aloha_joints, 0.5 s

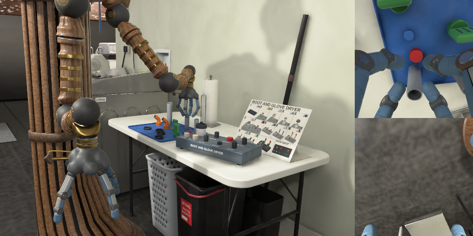R joints 5 -5 50 112 4 -109 -119, 302 -600 92, 0 0 -100, 42 91 0, 195, tips 0 -110 179, 109 0 179, 0 109 179, -109 0 179. L joints -14 41 93 105 -41 -100 -95, 420 620 143, 0 0 -100, -99 13 0, 44, tips 0 32 179, 32 0 179, 0 -32 179, -32 0 179. Torso joints 494. Base. Camera 720 -1440 547, -17 96 -20, 98 18 2
[-0.251, 0.709, 1.616, 1.831, -0.717, -1.739, -1.657, 0.23, 0.000, 0.032, 0.179, 0.032, 0.000, 0.179, 0.000, -0.032, 0.179, -0.032, 0.000, 0.179, 0.090, -0.089, 0.879, 1.955, 0.076, -1.899, -2.079, 1.00, 0.000, -0.110, 0.179, 0.109, 0.000, 0.179, 0.000, 0.109, 0.179, -0.109, 0.000, 0.179, 0.494, 0.000, 0.000, 0.000]

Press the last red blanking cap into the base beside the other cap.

[-0.189, 0.675, 1.617, 1.646, -0.669, -1.605, -1.623, 0.23, 0.000, 0.032, 0.178, 0.032, 0.000, 0.179, 0.000, -0.032, 0.179, -0.031, 0.000, 0.179, 0.090, -0.091, 0.878, 1.956, 0.077, -1.896, -2.077, 1.00, 0.000, -0.110, 0.179, 0.109, 0.000, 0.179, 0.000, 0.109, 0.179, -0.109, 0.000, 0.179, 0.494, 0.000, 0.000, 0.000]
